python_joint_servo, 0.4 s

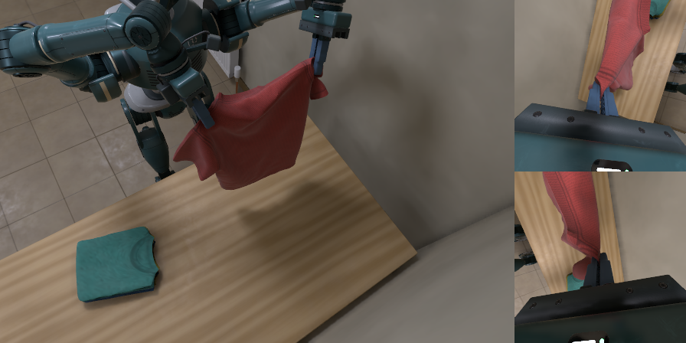R joints 151 22 -110 73 -51 84 -45, 476 -75 1408, 47 21 -85, 87 2 49, 3. L joints 131 43 -76 77 -70 99 -48, 473 203 1414, 47 -35 -81, -87 -1 -50, 4. Torso joints 429. Base. Camera 846 -243 2010, -33 29 -90, 53 85 8
right.servo_j([2.640, 0.376, -1.922, 1.273, -0.893, 1.458, -0.781])
right.gripper.move(0.003)
left.servo_j([2.282, 0.745, -1.330, 1.351, -1.218, 1.731, -0.843])
left.gripper.move(0.004)
torso.move(0.429)
base.move(0.000, 0.000, 0.000)

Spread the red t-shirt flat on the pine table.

right.servo_j([2.659, 0.402, -1.956, 1.351, -0.880, 1.415, -0.750])
right.gripper.move(0.000)
left.servo_j([2.273, 0.773, -1.335, 1.418, -1.214, 1.723, -0.803])
left.gripper.move(0.006)
torso.move(0.430)
base.move(0.001, 0.000, 0.000)
